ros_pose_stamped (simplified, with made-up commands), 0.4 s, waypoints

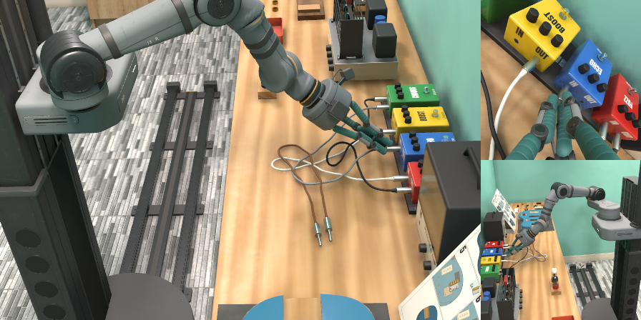R 717 11 45, 76 -4 -64, 64 -5 77, 9. Base. Camera 497 -1173 884, -7 80 -59, 100 4 -6
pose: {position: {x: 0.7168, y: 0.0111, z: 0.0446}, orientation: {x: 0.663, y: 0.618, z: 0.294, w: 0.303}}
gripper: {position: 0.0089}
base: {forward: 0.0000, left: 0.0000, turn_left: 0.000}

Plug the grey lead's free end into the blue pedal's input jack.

pose: {position: {x: 0.7156, y: 0.0109, z: 0.0466}, orientation: {x: 0.657, y: 0.613, z: 0.305, w: 0.314}}
gripper: {position: 0.0000}
